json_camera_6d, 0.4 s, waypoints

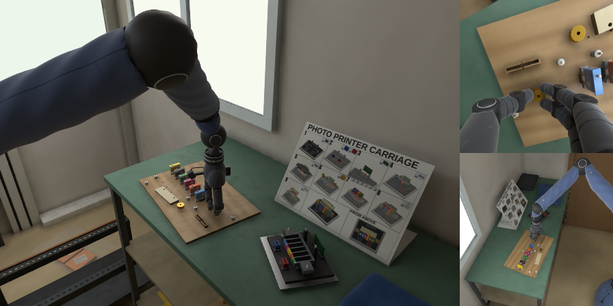R -47 180 1145, 0 88 48, -22 -46 86, 10, tips 0 -17 174, 15 16 177, -15 17 177. Base. Camera 736, -1 -88 -47
{"arm": {"position": [-0.047, 0.180, 1.145], "rotation": [-0.976, 0.107, -0.191, -0.218, -0.463, 0.859], "gripper": 0.010, "thumb": [0.000, -0.017, 0.174], "index": [0.015, 0.016, 0.177], "middle": [-0.015, 0.017, 0.177]}, "base": [0.000, 0.000, 0.000]}

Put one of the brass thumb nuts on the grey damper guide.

{"arm": {"position": [-0.027, 0.153, 1.118], "rotation": [-0.821, 0.272, -0.502, -0.570, -0.389, 0.724], "gripper": 0.000, "thumb": [0.000, 0.000, 0.167], "index": [0.015, 0.003, 0.172], "middle": [-0.015, 0.002, 0.171]}, "base": [0.000, 0.000, 0.000]}
